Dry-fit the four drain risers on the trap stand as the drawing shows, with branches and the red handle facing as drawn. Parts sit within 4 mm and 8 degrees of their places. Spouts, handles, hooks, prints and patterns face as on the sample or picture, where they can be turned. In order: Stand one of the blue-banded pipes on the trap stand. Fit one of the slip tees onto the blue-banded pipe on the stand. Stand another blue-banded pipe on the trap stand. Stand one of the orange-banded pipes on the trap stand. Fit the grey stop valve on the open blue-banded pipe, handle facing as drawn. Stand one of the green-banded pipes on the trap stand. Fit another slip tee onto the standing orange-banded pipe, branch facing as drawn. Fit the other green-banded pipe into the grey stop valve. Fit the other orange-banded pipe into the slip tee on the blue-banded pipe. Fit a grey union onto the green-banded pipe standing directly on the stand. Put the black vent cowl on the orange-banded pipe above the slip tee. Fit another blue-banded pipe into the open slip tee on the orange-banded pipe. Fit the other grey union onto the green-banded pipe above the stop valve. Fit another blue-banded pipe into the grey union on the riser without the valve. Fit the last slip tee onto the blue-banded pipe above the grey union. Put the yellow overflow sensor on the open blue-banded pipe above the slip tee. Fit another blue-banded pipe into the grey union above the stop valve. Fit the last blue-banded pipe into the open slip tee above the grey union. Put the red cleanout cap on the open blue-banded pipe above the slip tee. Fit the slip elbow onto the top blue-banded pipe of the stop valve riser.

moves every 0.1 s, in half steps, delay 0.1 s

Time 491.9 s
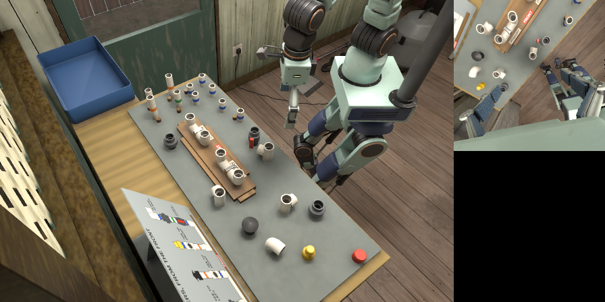C553 R539662412499600500505500600138e602563466

hold
B504497500
B515491500
B528483500
B539476500
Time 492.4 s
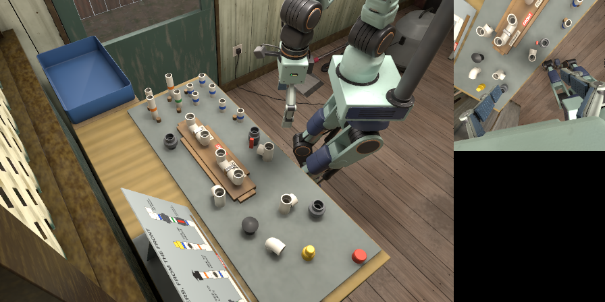C553 R534662416499600500505500600138e597562469

B545472500
B544472500
B537476500
B526483500
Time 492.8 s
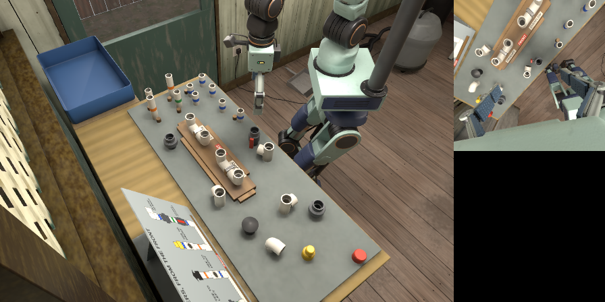C553 R516662429500600500505500600138e579563482

B512493500
hold
hold
hold
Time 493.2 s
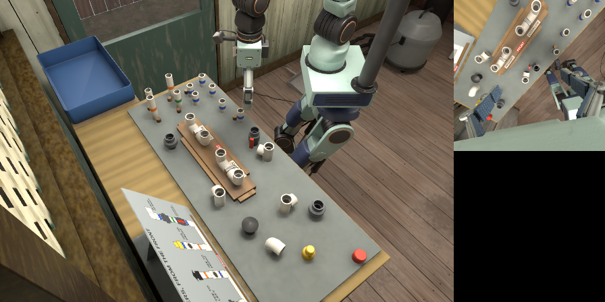C553 R513662430499600500505500600138e576563484

hold
hold
hold
R498518516500496500460
R497540535500490500460
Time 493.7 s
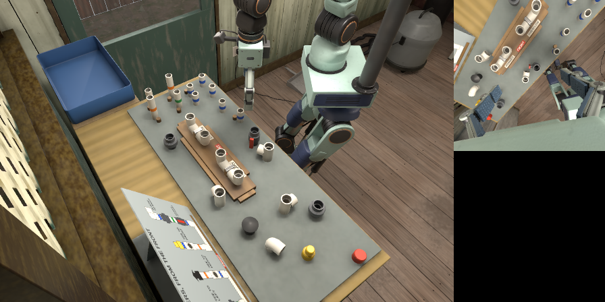C553 R513662430499600500504500600138e576562484

R494558550500486500460
R494566557500482500460
R496572561500482500460
R497572562500482500460
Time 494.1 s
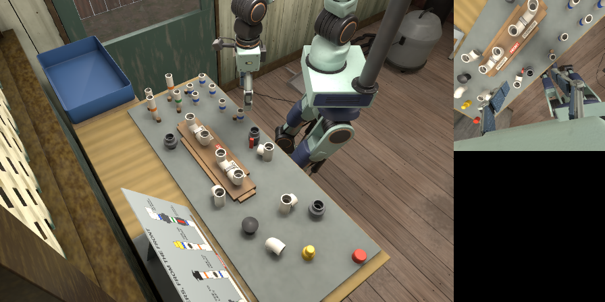C553 R512675441500600500493500600090e574563485

R495572563500482500463
R495572563500482500500
R496570561500482500500
R495566558500482500500
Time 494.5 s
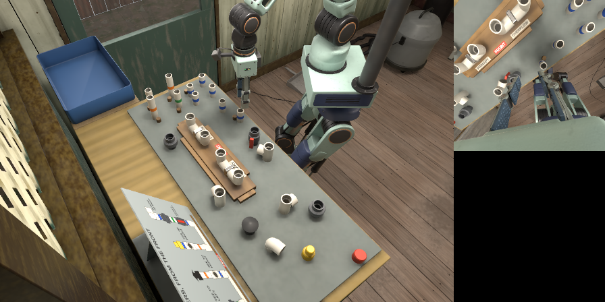C553 R511691455500600500479500598046e569564485

R496554546502486501500
R497540535502490501500
R499520519
R500506507500498500500
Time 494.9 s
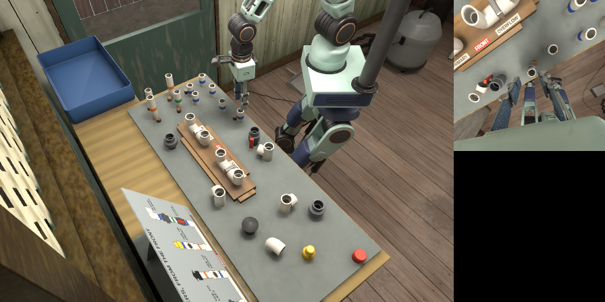C553 R511702464500600500470500595046e563566485

hold
hold
hold
hold
R500522500
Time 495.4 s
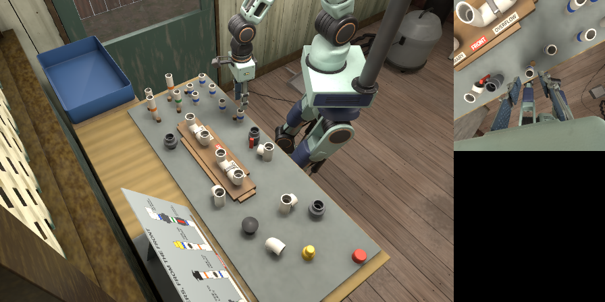C553 R511702464500600500469500595046e563566485

R501544498
R501550498502498501500
R500542500
R502530501499500502500
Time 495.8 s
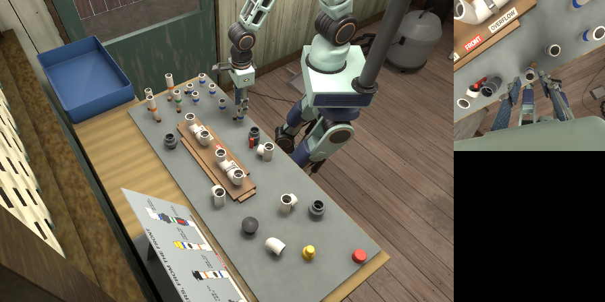C553 R510709464500600501469500595046e558568482

R500520500
R500510500
R500504500
hold
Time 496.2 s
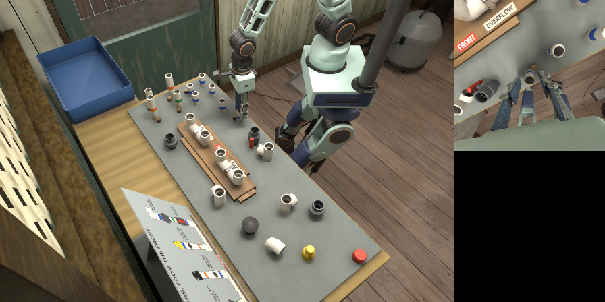C553 R511714464500600500469500595046e554570481

R500500500500500500460
R500500500500500500460
R500500500500500500460
R500500500500500500464
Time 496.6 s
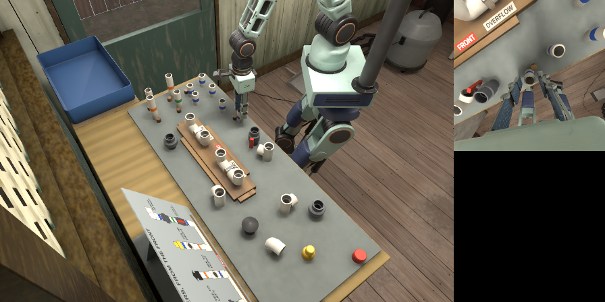C553 R511714464500600500469500595036e554570481

hold
hold
hold
hold
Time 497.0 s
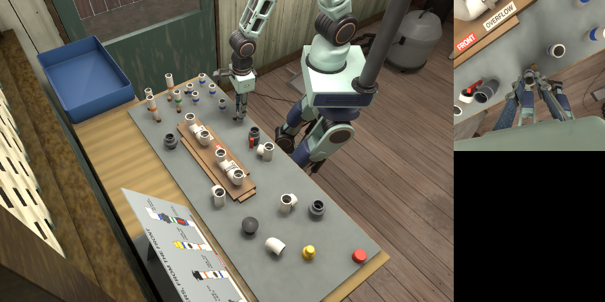C553 R511714464500600500469500595025e554570481

R498470499
R496442492
R488434465
R478442435
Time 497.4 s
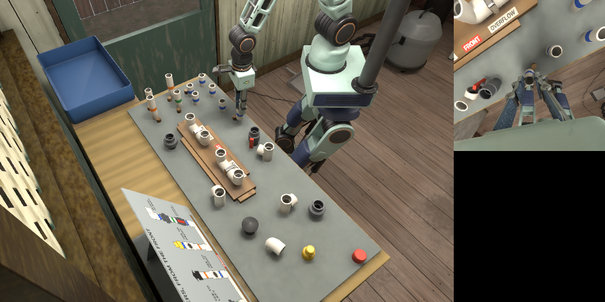C553 R510706463499600500469500595025e560567483

R470452415
R469458409
R468464408
R469466409
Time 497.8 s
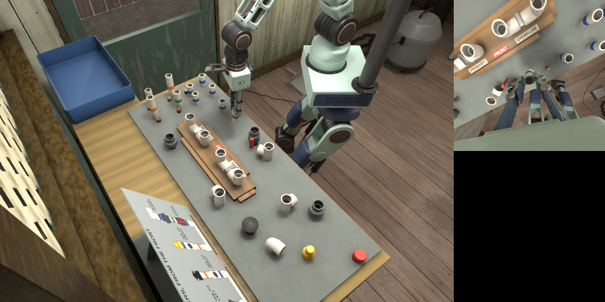C553 R505697447500600501469499595025e560568479

R468468408
R467470405
R467474405
R470482412
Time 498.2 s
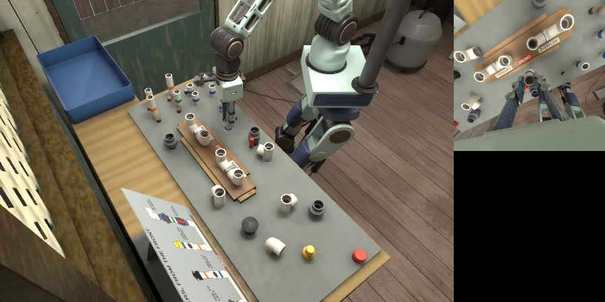C553 R497689425500600501469499595025e554573469

R475496428
R481508447
R490508473
hold
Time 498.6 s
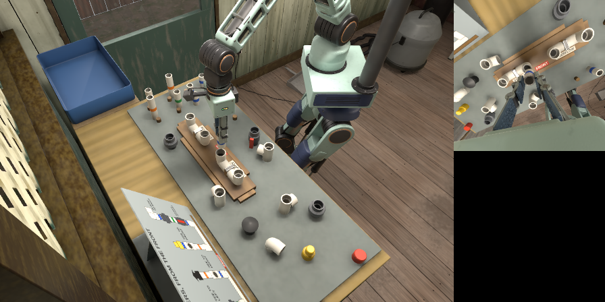C553 R492689411500600501469499595025e549578462

hold
hold
R500514500
R500526500
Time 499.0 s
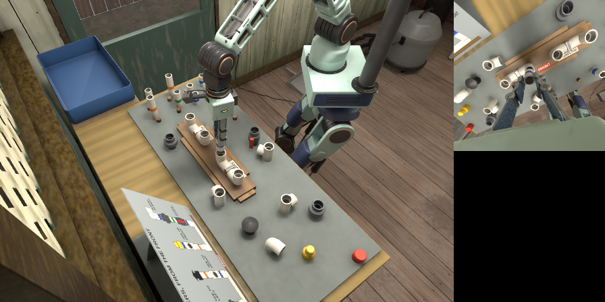C553 R492689410499600500469500595025e549578462

R499528502
R499518502
R500514500
R500516500
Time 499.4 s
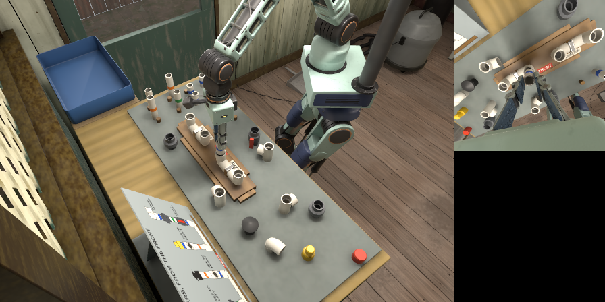C553 R491693411499600500469500595025e548579461

R500518500
R500520500
R500524500
R502526501501500498500
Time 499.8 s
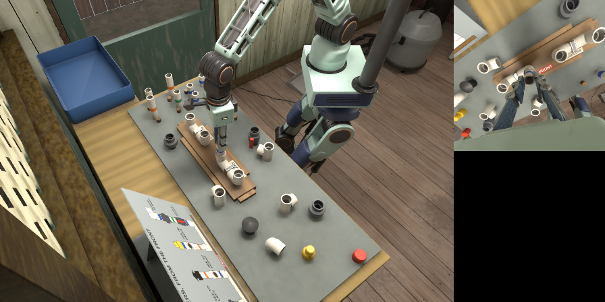C553 R491696410499600500469500595025e547580460

R502534501
R502536501
R502534501
R502532501
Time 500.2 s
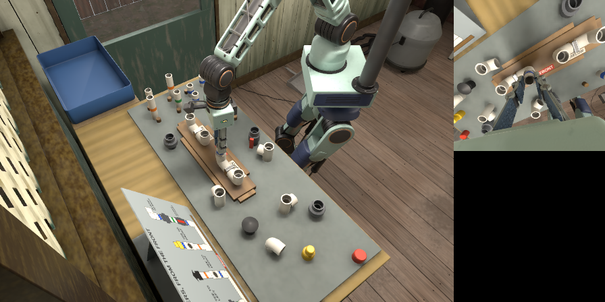C553 R491699410499600500469500595025e546581459

R502532501
hold
hold
hold
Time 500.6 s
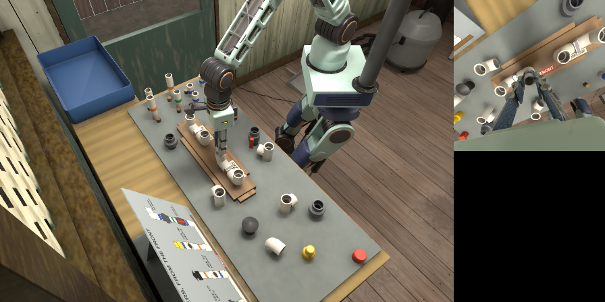C553 R491700410499600500469500595025e546582459

R502514501
R502504501501500498520
R502502501
hold
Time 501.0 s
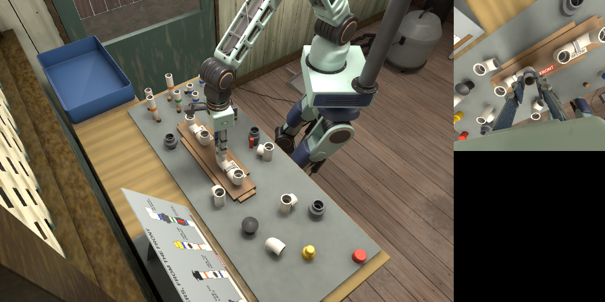C553 R492700410500600500469500595037e546582459

hold
R500494500500500500512
R500466500
R506438495
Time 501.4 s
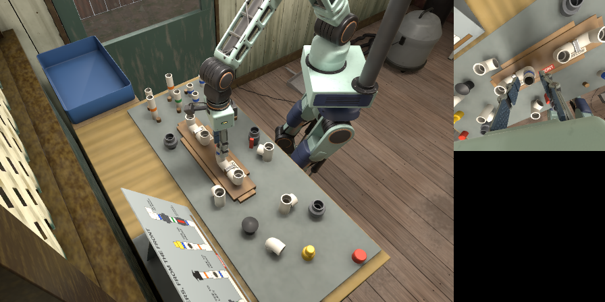C553 R492699411500600500469500595057e546582460

R531436473
R559454449
R576480432
R582504426501498498500
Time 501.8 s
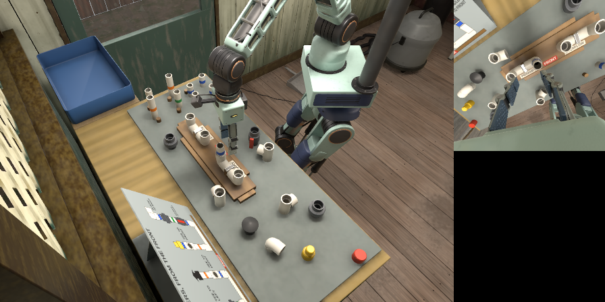C553 R500687403499600500469500595058e552577461

R584520427
R581526428
R582528426
R582530426
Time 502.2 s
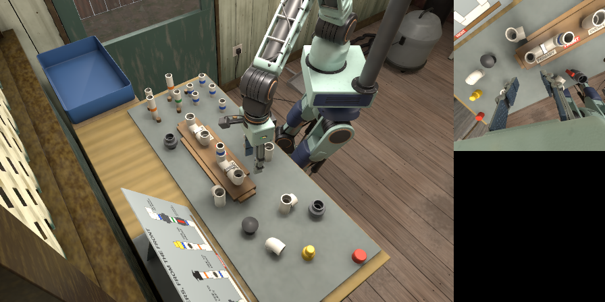C553 R520692385500600501468499595058e559580451

R583530429e529520452
R581530432498498499500
R568524440
R549518456
